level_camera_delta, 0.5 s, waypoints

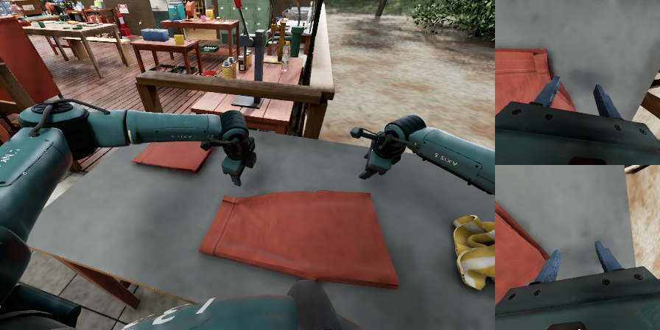R 386 443 486, 11 90 42, 39 -43 82, 65. L -15 438 451, 8 95 30, 41 -30 86, 64. Base. Head 15 42. Camera 1307, 0 67 74, 100 0 0

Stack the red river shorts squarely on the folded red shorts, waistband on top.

R424480467523558527500 L566478396520562520500 B500500500
